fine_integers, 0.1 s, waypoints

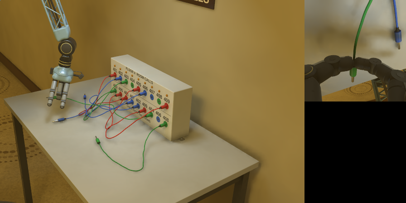R 470 151 77, -22 2 -98, -36 -93 6, 0, tips 0 -15 158, 30 122 160, 0 8 160, -30 123 158. Base. Camera 137 -1589 888, 40 81 -43, 90 -43 3
46970,15095,7659,30446,-5749,-3401,0,0,-1459,15791,3034,12171,15972,0,759,16013,-3034,12344,15811,0,0,0

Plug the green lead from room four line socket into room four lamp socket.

47941,13765,8943,30088,-8014,-3454,39,0,-1069,15579,3034,12451,15703,0,95,15696,-3034,12338,15817,53,0,10
